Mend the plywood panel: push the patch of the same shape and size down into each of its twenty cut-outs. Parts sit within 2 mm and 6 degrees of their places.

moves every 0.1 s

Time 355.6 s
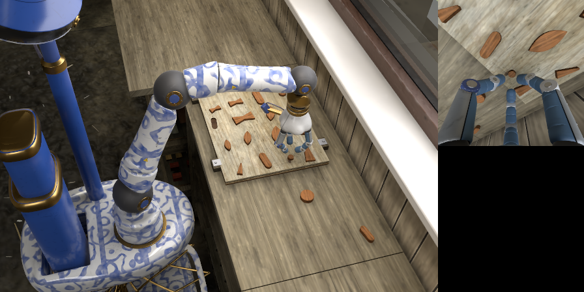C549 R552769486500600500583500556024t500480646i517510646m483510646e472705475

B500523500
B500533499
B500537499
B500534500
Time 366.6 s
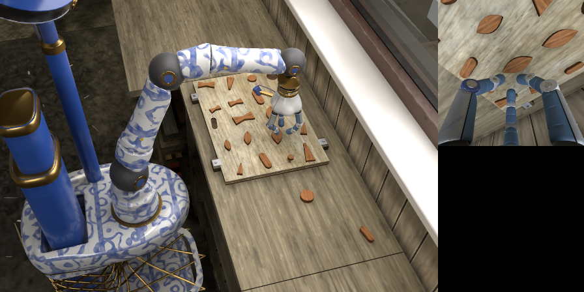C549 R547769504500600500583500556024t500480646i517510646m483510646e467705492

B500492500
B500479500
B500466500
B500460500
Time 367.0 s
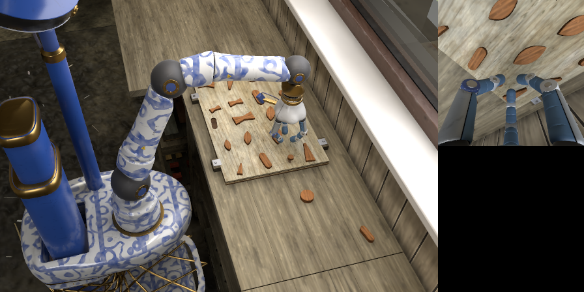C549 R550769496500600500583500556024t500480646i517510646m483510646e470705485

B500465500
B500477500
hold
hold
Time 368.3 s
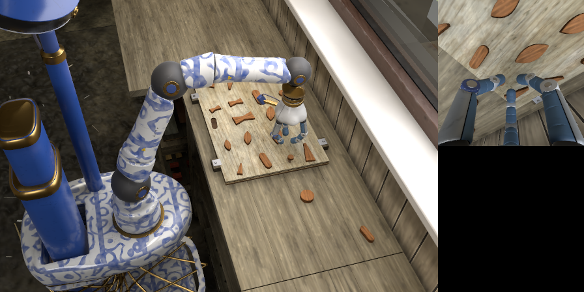C549 R549769496500600500583500556024t500480646i517510646m483510646e470705483

B500532500
B500522499
hold
hold
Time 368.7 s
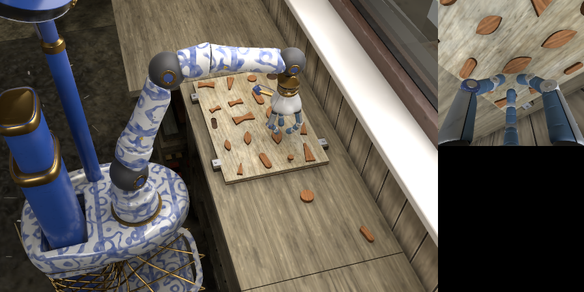C549 R547769504500600500583500556024t500480646i517510646m483510646e467705493

hold
hold
hold
hold
B500498500
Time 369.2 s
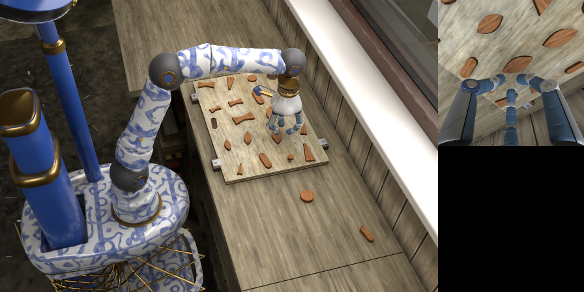C549 R548769503500600500583500556024t500480646i517510646m483510646e467705492

B500490500
B500476500
B500463501
B500459501
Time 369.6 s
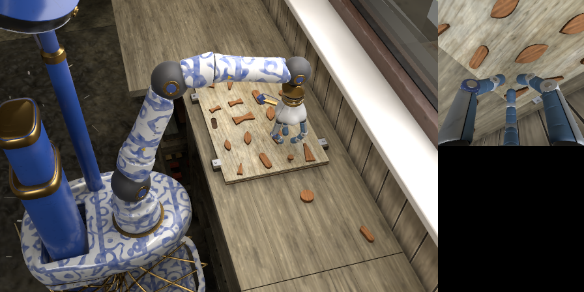C549 R550769492500600500583500556024t500480646i517510646m483510646e470705483

B500466501
B500480500
hold
hold
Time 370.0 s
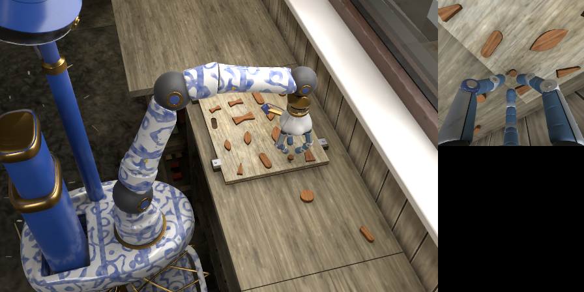C549 R552769485500600500583500556024t500480646i517510646m483510646e472705474

hold
hold
hold
hold
B500504500
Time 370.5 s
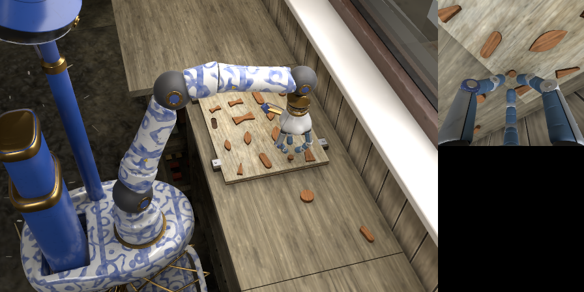C549 R552769485500600500583500556024t500480646i517510646m483510646e472705474

B500513500
B500526499
B500535499
B500537499
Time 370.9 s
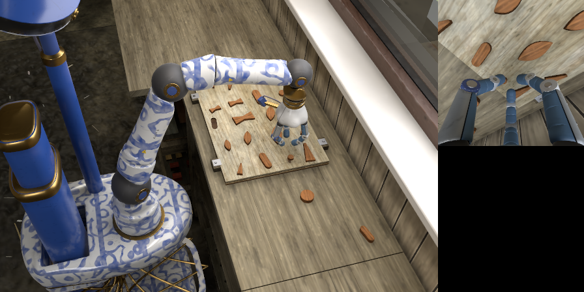C549 R550769492500600500583500556024t500480646i517510646m483510646e470705484

B500532500
B500522500
hold
hold
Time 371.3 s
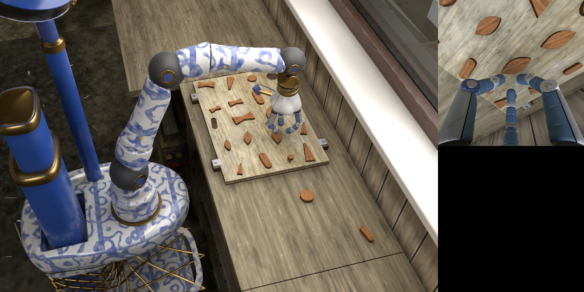C549 R547769504500600500583500556024t500480646i517510646m483510646e467705493

hold
hold
hold
hold
B500498500
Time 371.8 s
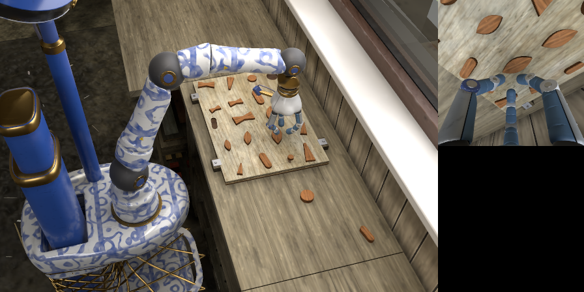C549 R547769504500600500583500556024t500480646i517510646m483510646e467705493

B500488500
B500474501
B500462501
B500460501
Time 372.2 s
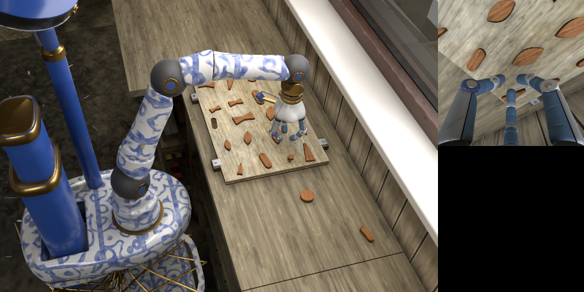C549 R550769494500600500583500556024t500480646i517510646m483510646e470705483

B500467500
B500482500
hold
hold
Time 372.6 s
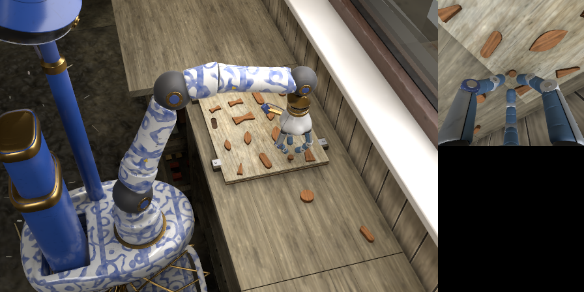C549 R552769485500600500583500556024t500480646i517510646m483510646e472705474

hold
hold
hold
B500501500
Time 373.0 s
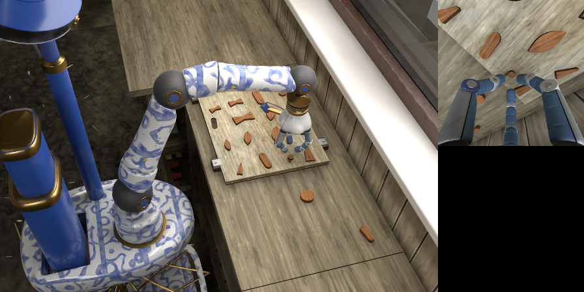C549 R552769486500600500583500556024t500480646i517510646m483510646e472705475

B500509500
B500521500
B500532499
B500536499
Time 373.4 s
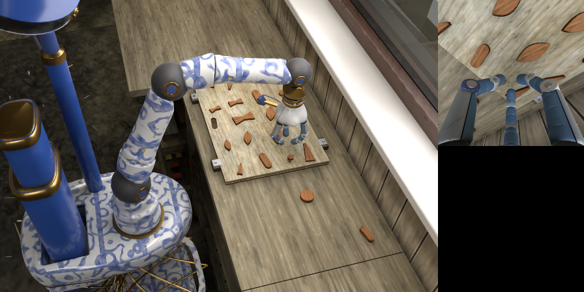C549 R550769495500600500583500556024t500480646i517510646m483510646e470705482

B500533500
B500523500
hold
hold
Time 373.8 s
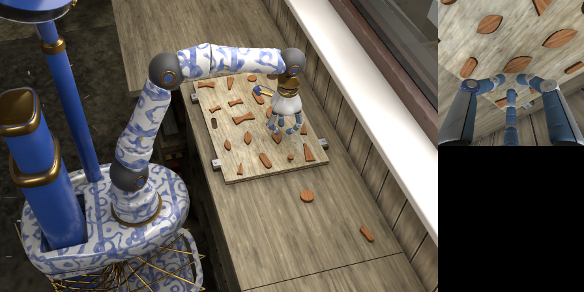C549 R547769504500600500583500556024t500480646i517510646m483510646e467705492

hold
hold
hold
hold
B500495500
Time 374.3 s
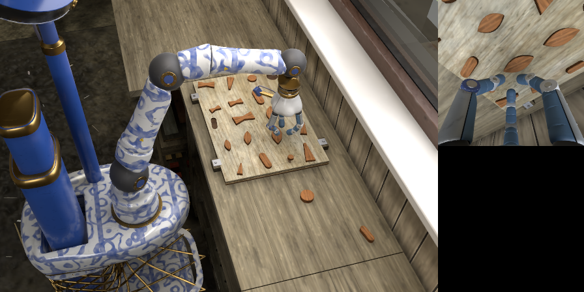C549 R548769503500600500583500556024t500480646i517510646m483510646e468705492

B500483500
B500469500
B500461500
B500464501
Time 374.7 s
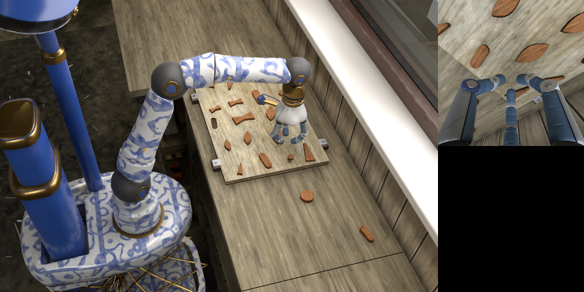C549 R551769492500600500583500556024t500480646i517510646m483510646e471705481

B500475501
hold
hold
hold
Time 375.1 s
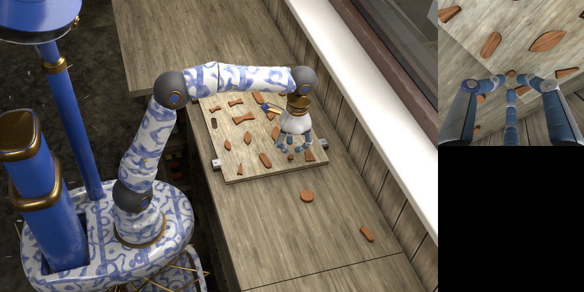C549 R552769486500600500583500556024t500480646i517510646m483510646e472705475

hold
hold
hold
B500502500
B500510500
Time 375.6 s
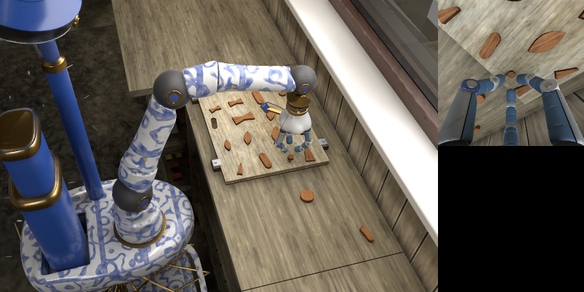C549 R552769486500600500583500556024t500480646i517510646m483510646e472705475

B500523500
B500533500
B500537500
B500533500
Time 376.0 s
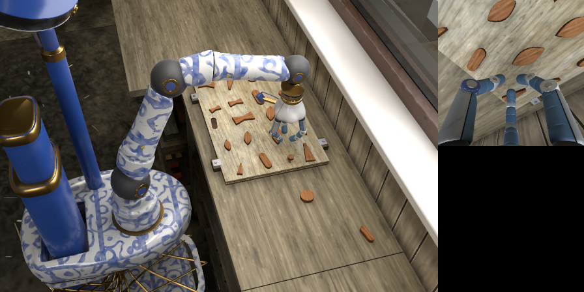C549 R549769498500600500583500556024t500480646i517510646m483510646e469705487

B500523500
B500510500
hold
hold
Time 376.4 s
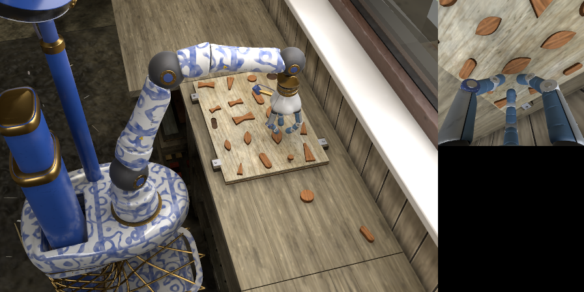C549 R547769504500600500583500556024t500480646i517510646m483510646e467705493

hold
hold
hold
B500495500
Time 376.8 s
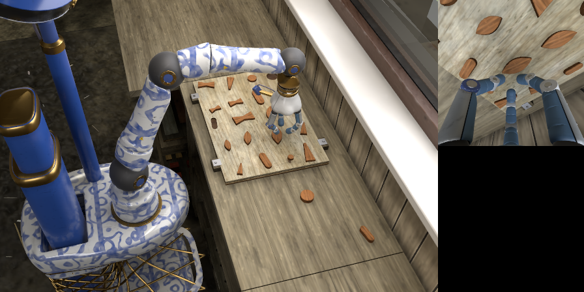C549 R547769504500600500583500556024t500480646i517510646m483510646e467705493

B500483500
B500469500
B500461500
B500462500
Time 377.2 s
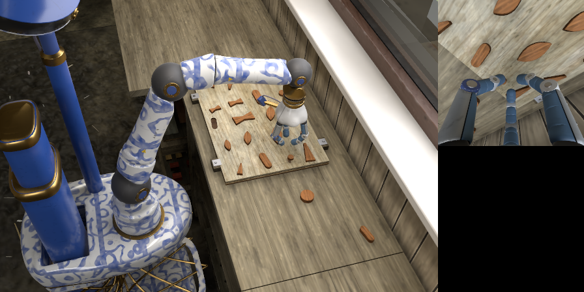C549 R551769491500600500583500556024t500480646i517510646m483510646e470705482

B500471500
B500486500
hold
hold
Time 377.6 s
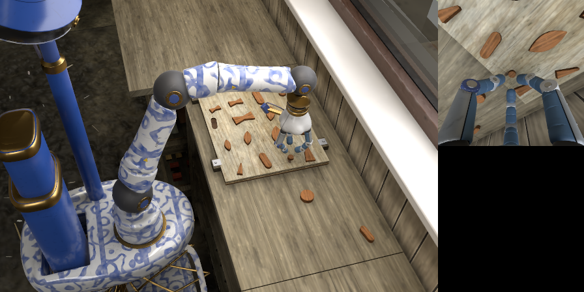C549 R552769486500600500583500556024t500480646i517510646m483510646e472705474

hold
hold
hold
B500503500
B500512500
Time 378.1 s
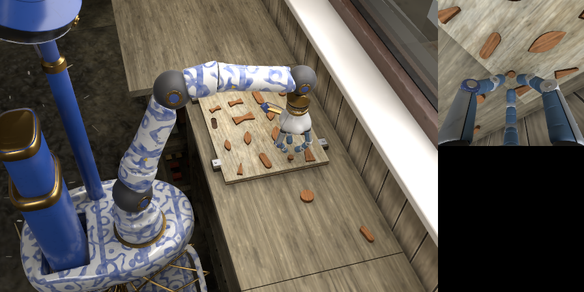C549 R552769486500600500583500556024t500480646i517510646m483510646e472705475

B500525500
B500535500
B500537500
B500532500
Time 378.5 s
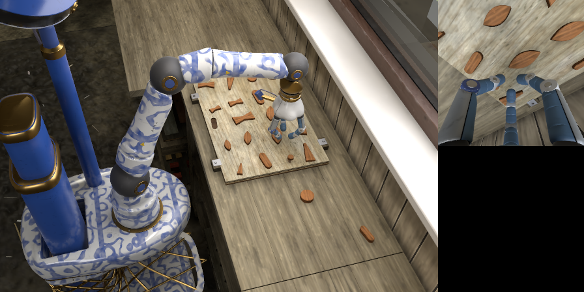C549 R549769499500600500583500556024t500480646i517510646m483510646e469705488

B500520500
hold
hold
hold
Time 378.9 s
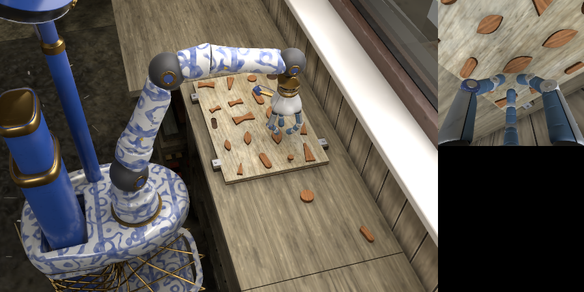C549 R547769504500600500583500556024t500480646i517510646m483510646e467705493

hold
hold
hold
B500493500
B500480500
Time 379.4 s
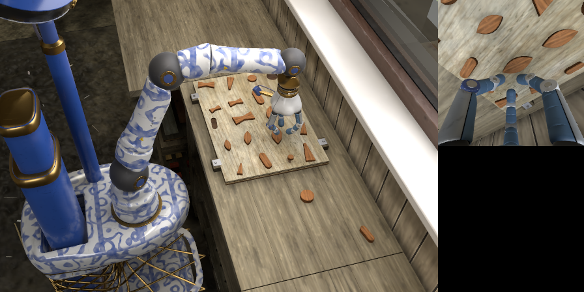C549 R547769503500600500583500556024t500480646i517510646m483510646e468705492

B500466500
B500460500
B500464500
B500475500
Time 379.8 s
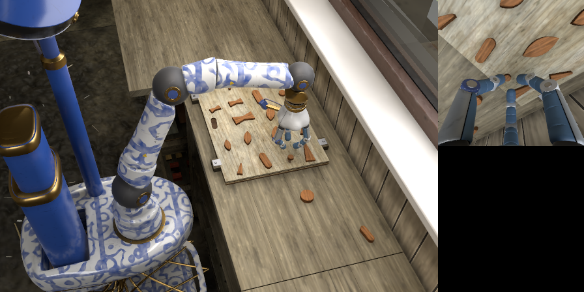C549 R552769488500600500583500556024t500480646i517510646m483510646e472705477

hold
hold
hold
hold
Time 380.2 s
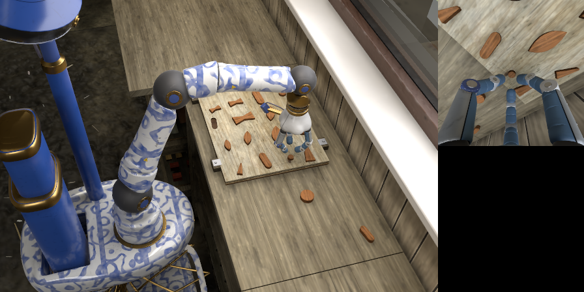C549 R552769486500600500583500556024t500480646i517510646m483510646e472705474

hold
hold
B500502500
B500510500
B500523500
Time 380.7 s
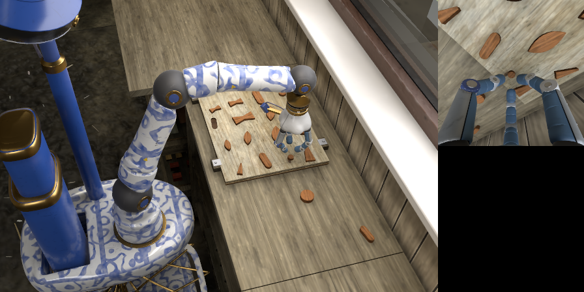C549 R552769487500600500583500556024t500480646i517510646m483510646e472705476

B500533500
B500537500
B500533500
B500523500
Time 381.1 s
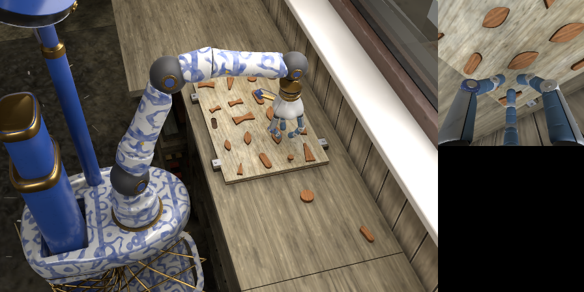C549 R548769502500600500583500556024t500480646i517510646m483510646e468705490

hold
hold
B500500500
B500496500
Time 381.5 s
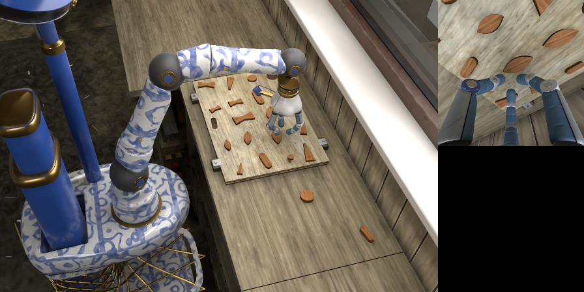C549 R547769503500600500583500556024t500480646i517510646m483510646e467705493

B500484500
B500469500
B500460500
B500461500
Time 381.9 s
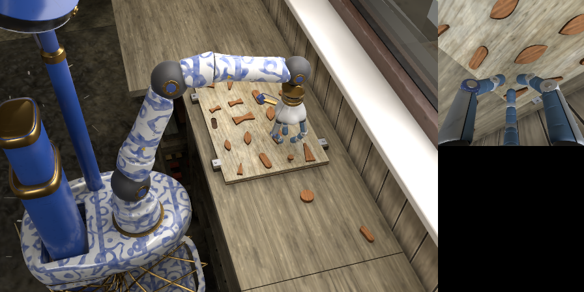C549 R550769495500600500583500556024t500480646i517510646m483510646e470705482

B500471500
B500487500
hold
hold
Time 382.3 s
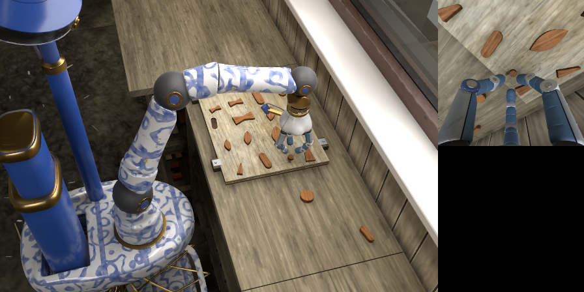C549 R552769485500600500583500556024t500480646i517510646m483510646e472705474

B500502500
B500511500
B500524500
B500535499
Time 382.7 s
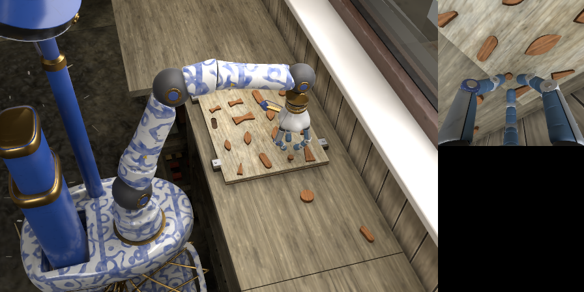C549 R552769488500600501583500556024t500480646i517510646m483510646e471705479

B500538499
B500534500
B500525500
B500512500
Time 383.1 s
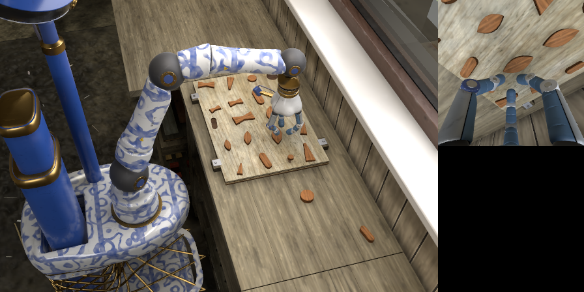C549 R547769504500600500583500556024t500480646i517510646m483510646e467705493

hold
hold
hold
hold
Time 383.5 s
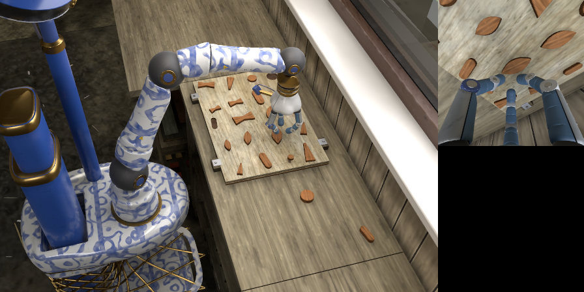C549 R547769504500600500583500556024t500480646i517510646m483510646e467705493

hold
B500497500
B500486500
B500471501
B500461501
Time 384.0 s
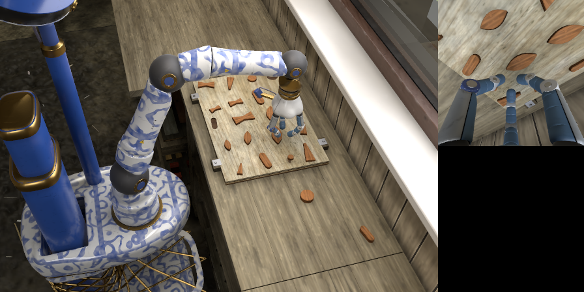C549 R549769499500600500583500556024t500480646i517510646m483510646e469705488

B500460501
B500469500
B500483500
hold
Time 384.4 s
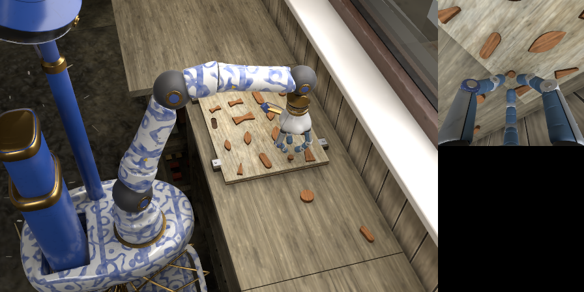C549 R552769485500600500583500556024t500480646i517510646m483510646e472705475

hold
hold
hold
hold
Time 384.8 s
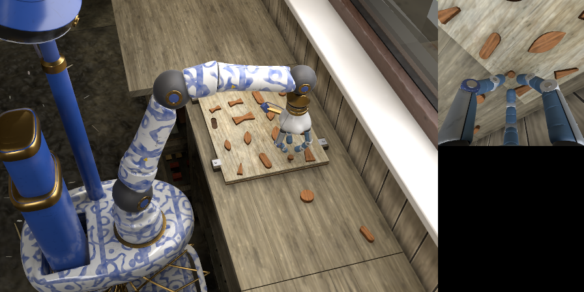C549 R552769486500600500583500556024t500480646i517510646m483510646e472705475

B500505500
B500516500
B500529499
B500536499
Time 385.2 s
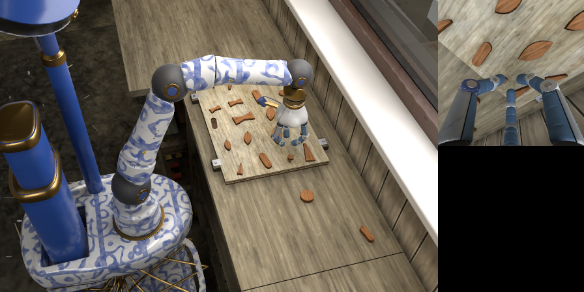C549 R550769494500600500583500556024t500480646i517510646m483510646e470705481

B500535499
B500528500
B500516500
hold
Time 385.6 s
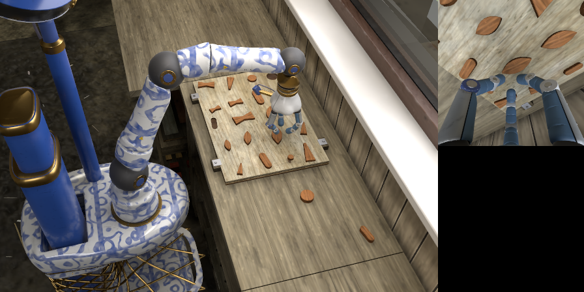C549 R547769504500600500583500556024t500480646i517510646m483510646e467705493

hold
hold
hold
hold
B500498500
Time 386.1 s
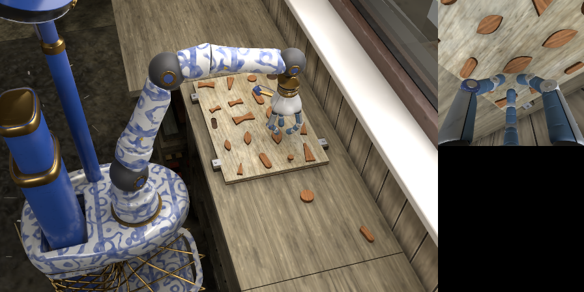C549 R547769504500600500583500556024t500480646i517510646m483510646e467705493

B500490500
B500476500
B500464500
B500460500
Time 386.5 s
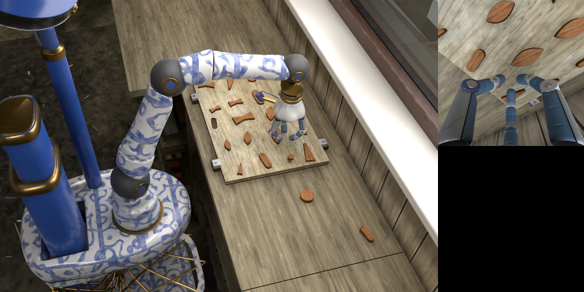C549 R550769495500600500583500556024t500480646i517510646m483510646e470705484

B500466501
B500479501
hold
hold
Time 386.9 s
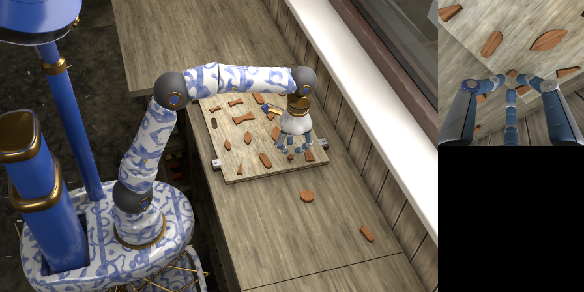C549 R552769485500600500583500556024t500480646i517510646m483510646e472705474

hold
hold
hold
hold
B500503500
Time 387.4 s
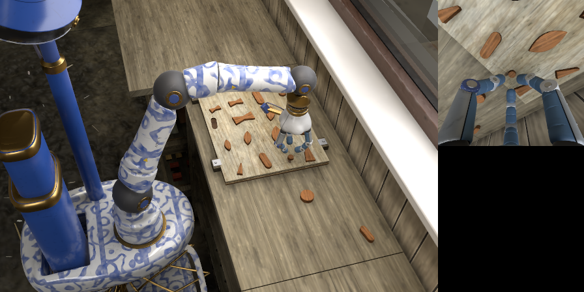C549 R552769486500600500583500556024t500480646i517510646m483510646e472705474

B500512500
B500525499
B500535499
B500537499
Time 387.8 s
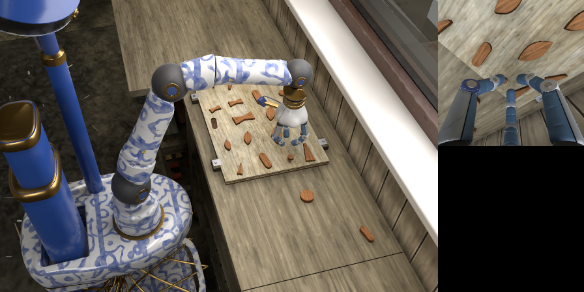C549 R550769494500600500583500556024t500480646i517510646m483510646e470705483

B500532500
B500521500
hold
hold
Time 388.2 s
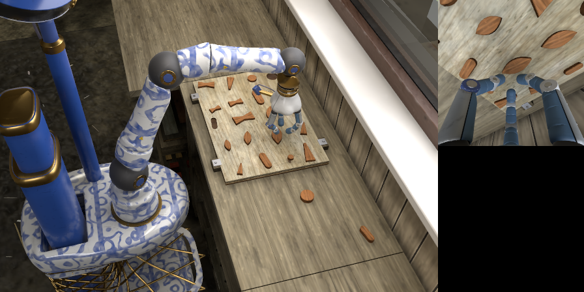C549 R547769504500600500583500556024t500480646i517510646m483510646e467705493

B500500500
B500495500
B500482500
B500467501
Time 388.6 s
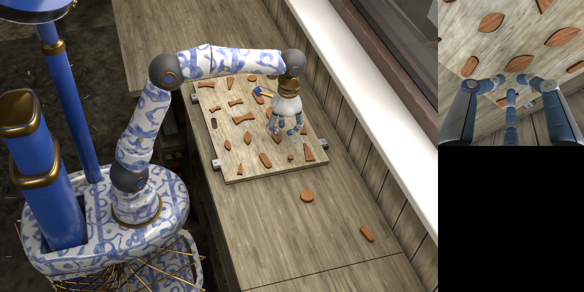C549 R548769501500600500583500556024t500480646i517510646m483510646e468705490

B500460501
B500462501
B500472500
hold
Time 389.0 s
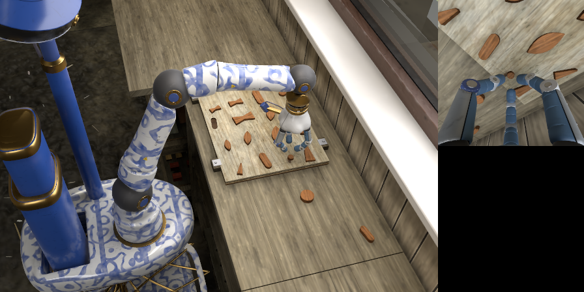C549 R552769485500600500583500556024t500480646i517510646m483510646e472705475

hold
hold
hold
hold
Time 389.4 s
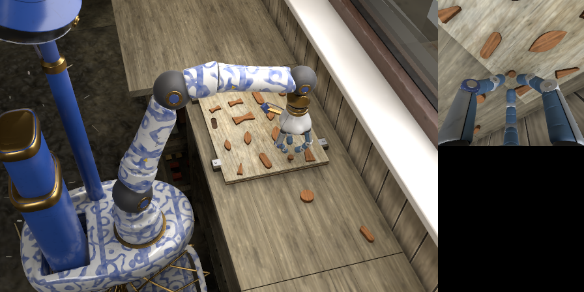C549 R552769485500600500583500556024t500480646i517510646m483510646e472705474

hold
B500504500
B500514500
B500526500
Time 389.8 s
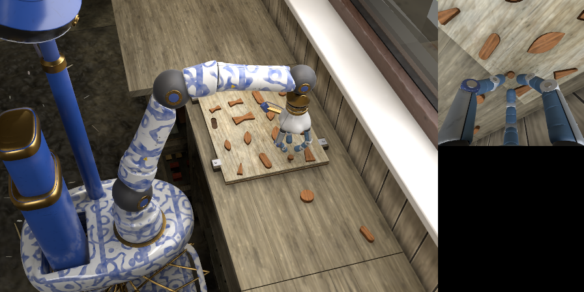C549 R552769488500600500583500556024t500480646i517510646m483510646e472705477

B500535499
B500537499
B500531500
B500518500
